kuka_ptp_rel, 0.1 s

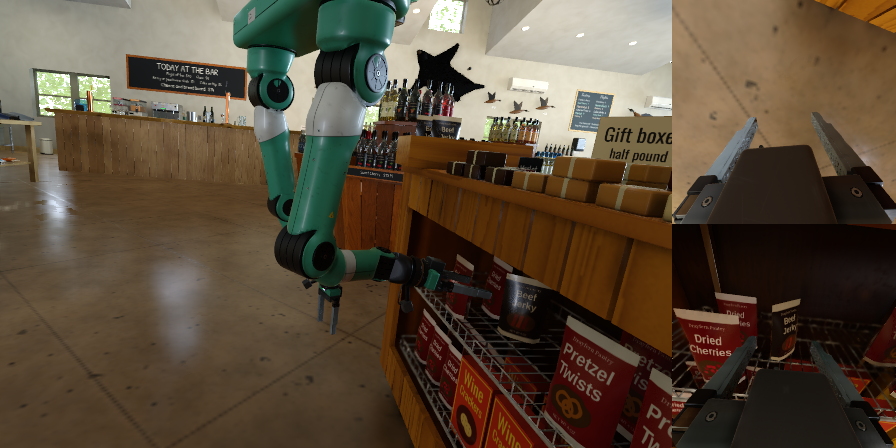R joints -18 -21 102 97 38 -90, 365 -238 596, 92 -35 -20, -35 -94 0, 80. L joints 0 5 50 0 -54 0, 229 200 302, 0 0 -100, 0 -100 0, 80. Torso joints 13. Base. Camera -336 -758 896, 50 84 -22, 87 -49 9

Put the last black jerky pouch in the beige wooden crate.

R: PTP_REL {A1 1.55, A2 1.57, A3 -1.58, A4 0.22, A5 -1.52, A6 -0.48}
L: PTP_REL {A1 0.05, A2 -0.02, A3 0.03, A4 -0.01, A5 -0.01, A6 -0.04}
